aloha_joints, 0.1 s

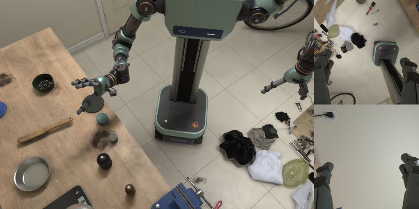R joints -5 29 124 -58 -46 73, 558 -439 1170, 81 -51 28, -25 13 96, 126, tips 0 -75 146, 12 74 147, -12 74 147. L joints -7 141 118 -45 62 -70, 411 362 1158, 0 0 -100, 0 -100 0, 126, tips 0 75 145, 12 -74 147, -12 -74 147. Torso joints 731. Camera 1001 -66 1948, -51 -7 -86, -14 99 0
[-0.125, 2.465, 2.061, -0.784, 1.077, -1.229, 1.00, 0.000, 0.075, 0.145, 0.012, -0.074, 0.147, -0.012, -0.074, 0.147, -0.083, 0.502, 2.158, -1.010, -0.810, 1.277, 1.00, 0.000, -0.075, 0.146, 0.012, 0.074, 0.147, -0.012, 0.074, 0.147, 0.731]

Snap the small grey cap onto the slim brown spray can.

[-0.125, 2.465, 2.061, -0.784, 1.077, -1.229, 1.00, 0.000, 0.075, 0.145, 0.012, -0.074, 0.147, -0.012, -0.074, 0.147, -0.011, 0.440, 2.154, -0.876, -1.052, 1.505, 1.00, 0.000, -0.075, 0.146, 0.012, 0.074, 0.147, -0.012, 0.074, 0.147, 0.731]
